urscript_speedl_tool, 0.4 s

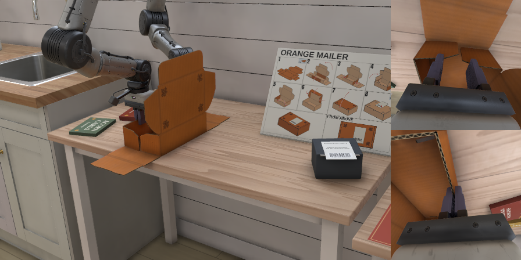R -214 547 1519, -1 100 1, -79 -1 61, 2. L -68 535 1592, 0 100 0, 78 0 -63, 46. Base. Camera 1395, -2 36 93, 100 6 0

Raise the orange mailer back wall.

speedl(in_tool([0.002, -0.002, -0.045, 0.02, 0.01, 0.05]), a=5) # right
rq_move(213) # right
speedl(in_tool([-0.002, -0.001, 0.006, 0.00, 0.00, 0.00]), a=5) # left
rq_move(130) # left
set_base([0.000, 0.000, 0.000])
